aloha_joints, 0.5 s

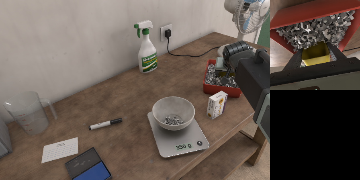R joints 80 131 -17 -51 26, 128 -811 939, -12 -66 -74, 99 -17 0, 74. Torso joints 629. Camera 340 -5 1462, 21 -77 -60, -98 -19 -11
[1.403, 0.131, -0.298, -0.885, 0.446, 0.67, 0.629]

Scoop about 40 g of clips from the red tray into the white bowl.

[1.353, 0.158, -0.416, -1.098, 0.497, 0.50, 0.629]
